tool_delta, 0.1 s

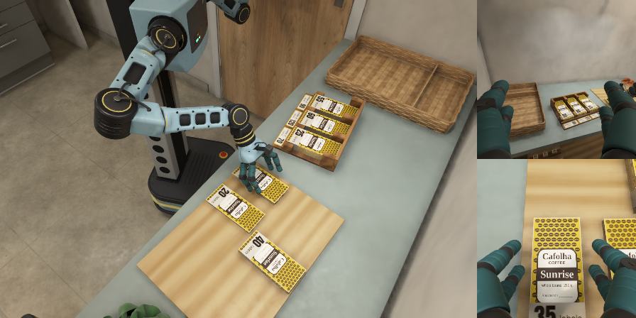R 77 818 567, 41 84 -36, -65 0 -76, 86, tips 19 -51 131, 19 51 131, -19 51 131, -19 -51 131. L 157 460 1255, 59 7 -80, -80 -5 -60, 112, tips 19 66 131, 19 -66 131, -19 -66 131, -19 66 131. Base. Camera 1687, 0 79 62, 100 0 0

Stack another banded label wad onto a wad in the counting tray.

R492500512500500500501t500499500i500500500m500500500r500500500 L500500500500500500500 B500500500
